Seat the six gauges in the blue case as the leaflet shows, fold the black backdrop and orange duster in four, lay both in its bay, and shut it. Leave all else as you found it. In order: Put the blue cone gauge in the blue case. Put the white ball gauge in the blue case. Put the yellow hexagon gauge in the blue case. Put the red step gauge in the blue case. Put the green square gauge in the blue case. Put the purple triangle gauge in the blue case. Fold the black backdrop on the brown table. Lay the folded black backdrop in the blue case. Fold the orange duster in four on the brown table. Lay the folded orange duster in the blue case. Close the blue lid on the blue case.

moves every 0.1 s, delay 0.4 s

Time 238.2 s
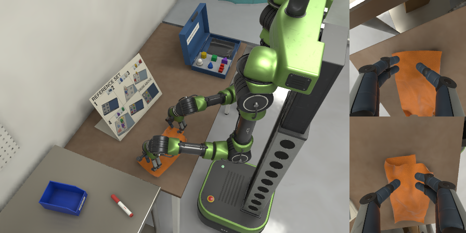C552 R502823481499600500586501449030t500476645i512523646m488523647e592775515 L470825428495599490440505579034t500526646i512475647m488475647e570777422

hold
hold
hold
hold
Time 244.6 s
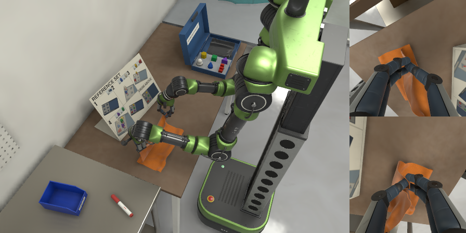C552 R485811500500600501600500492000t500494645i512504646m488503647e585774518 L452811446500600500439500580000t500503645i512497647m488497647e547775424

R519515492 L522515489500499500500
R524520489 L529520485
R526523488 L532523484500499500500
R526524488 L531524484500499500500
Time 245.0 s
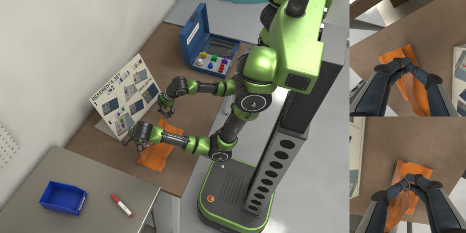C552 R486812499500600500600500492000t500494645i512504646m488503647e585774518 L453812446500600500439500580000t500503645i512497647m488497647e547775424

R525525488 L529525485
R523525490 L527525486500499500500
R521524490 L525524486500498500500
R520524491 L524524487
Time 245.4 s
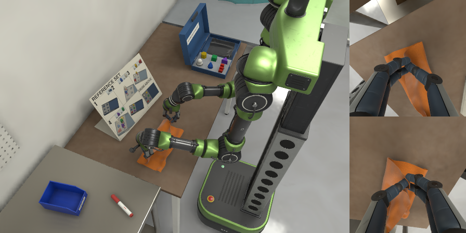C552 R494820495500600500600500492000t500494645i512504646m488503647e594776519 L464820440500600500438500579000t500503645i512497647m488497647e560777422

R518522492 L521522489
R515519493 L518519492
R511516495 L514516493
R510515496t500521488m500483491 L512514495i500507497m500509496
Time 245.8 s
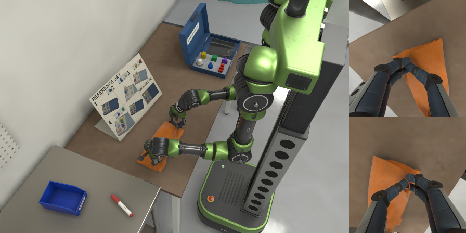C552 R501828492500600500600500492000t500494645i512504646m488503647e599777521 L471828436500600500437500578000t500503645i512497647m488497647e568777422

Rt500513492i500493495m500491494 L507509496t500498497i500501498m500502497
Rt500496498i500507499m500507498 Lt500510500i500490500m500490499
Rt500485500i500516501m500515500 Lt500517500i500489499m500486499
R501500500t500482501i500517501m500514500 Lt500518501i500487500
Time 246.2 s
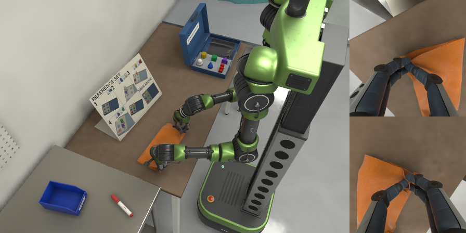C552 R506835489500600500600500492000t500494645i512504646m488503647e603777522 L477835432500600500437500578000t500503645i512497647m488497647e575776423

Rm500515501 Li500487501m500488501
Rm500508500
Rt500499500i500502500 Lm500495500
Rm500501500 Li500498500
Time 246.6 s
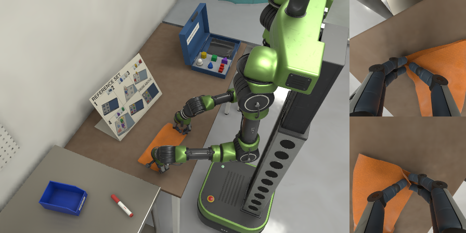C552 R507836489500600500600500492016t500483645i512516646m488514646e603777522 L478836432500600500437500577014t500517645i512487646m488486646e575776423

hold
hold
hold
hold
hold
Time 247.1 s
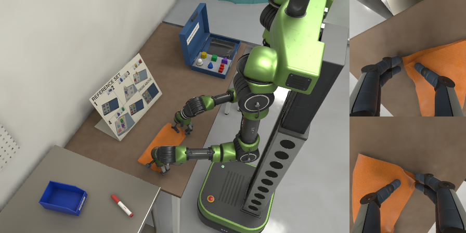C552 R506836489500600500600500492028t500477645i512522646m488522646e603777522 L478836432500600500437500578028t500523645i512478647m488478647e575776423

hold
L500500500
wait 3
R501495500 L501494500
R501488500 L502488500
R501479500 L502479500
R501472500 L501472500
R501467500 L501466500
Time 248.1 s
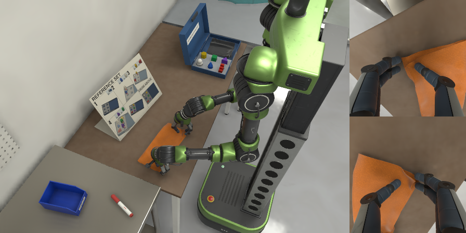C552 R506836489500600500600500492028t500477645i512522646m488522646e603777522 L478836432500600500437500578028t500523645i512478647m488478647e575776423

R501466500 L501465500
R501475500 L501475500
hold
L501496500
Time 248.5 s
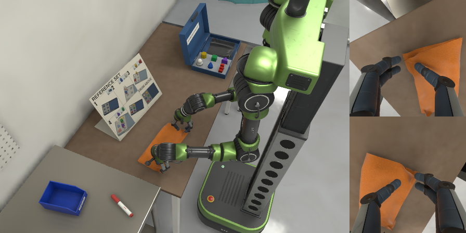C552 R506828489500600500600500492028t500477645i512522646m488522646e603777522 L478828432500600500437500578028t500523645i512478647m488478647e575776423

hold
R501499500
L501499501
R501495500e500496500 L501495501e500495500
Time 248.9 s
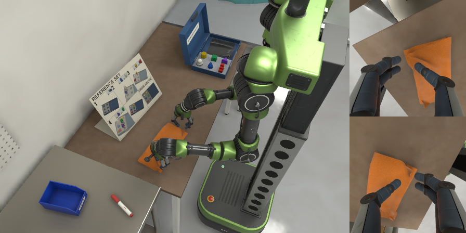C552 R507822489500600500600500492028t500477645i512522646m488522646e603777522 L478822432500600500437500577028t500523645i512478647m488478647e575776423

R501487500e500488500 L501487500e500488500
R501478500e499480500 L501478500e500480500
R501470500e499475500 L501471500e500476500
R501468501e499474500 L501468500e500474500
R501470501e499474500 L501469500e500474500
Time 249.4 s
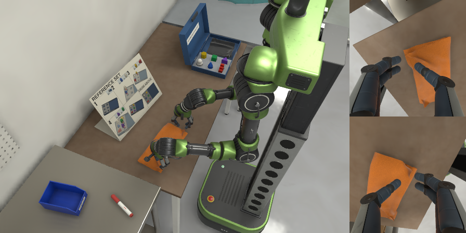C552 R507820489500600500600500492028t500477645i512522646m488522646e603776522 L478820432500600500437500578028t500523645i512478647m488478647e575775423

R501473501e499474500 L501472500e500474500
R501474500e499474500 L501474500e500474500
R501474500e500474500 L501475500e500474500
R502477500e500474500 L501477500e501474500
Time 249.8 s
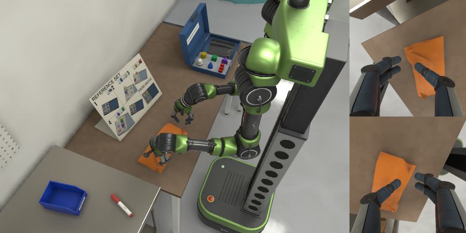C552 R506810489500600500600500492028t500477645i512522646m488522646e603767522 L478810432500600500437500578028t500523645i512478647m488478647e575766423

R502484500e501477500 L501483500e501477500
hold
hold
L501499501
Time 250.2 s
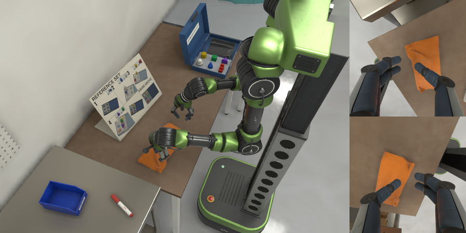C552 R506802489500600500600500492028t500477645i512522646m488522646e602760522 L478802432500600500437500578028t500523645i512478647m488478647e574760423

hold
hold
hold
B503499500
B511497500
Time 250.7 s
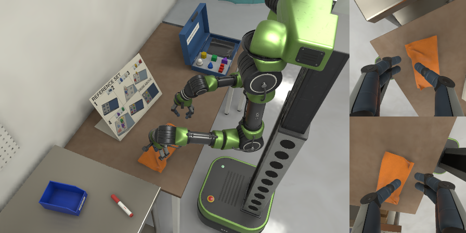C552 R507799489500600500600500492028t500477645i512522646m488522646e603754522 L478799432500600500437500578028t500523645i512478647m488478647e575754423

B524493501
B536489501
B546486501
B551485501
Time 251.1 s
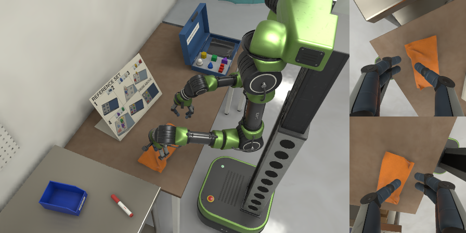C552 R506799490500600500600500492028t500477645i512522646m488522646e601754523 L477799432500600500437500578028t500523645i512478647m488478647e573754424

B551485501
B547486501
B540489501
B529492501
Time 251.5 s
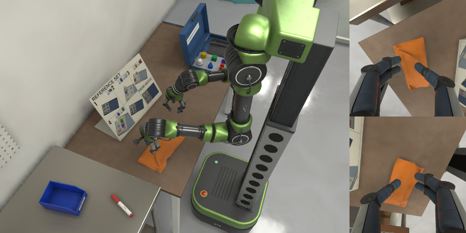C552 R491799502500600500600500492028t500477645i512522646m488522646e587754535 L462799445500600500437500577028t500523645i512478647m488478647e559754436

B516495500
hold
hold
hold
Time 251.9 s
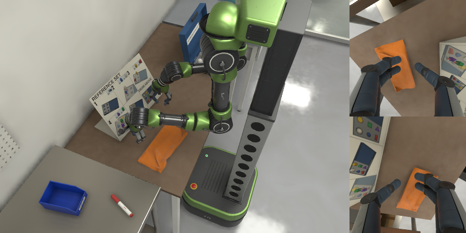C552 R476799513500600499600500492028t500477645i512522646m488522646e573754547 L448799456501600500436500577028t500523645i512478647m488478647e545754447

hold
hold
hold
hold
